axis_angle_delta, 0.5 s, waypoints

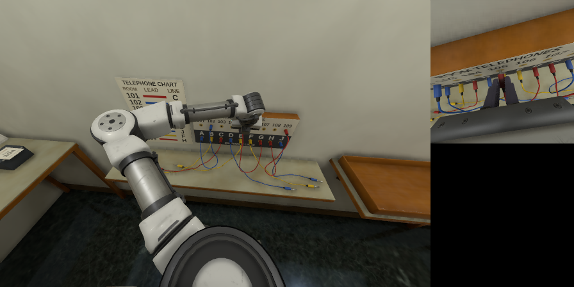R 763 -66 265, 51 -1 -86, -1 -100 1, 13. Base. Camera 249 8 690, 70 7 -71, 10 -99 0

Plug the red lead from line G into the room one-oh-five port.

position: 1.2 0.0 0.0; rotation: 0.18 -0.97 0.13 0.5; gripper: 0.0
base: 0.0 0.0 0.0
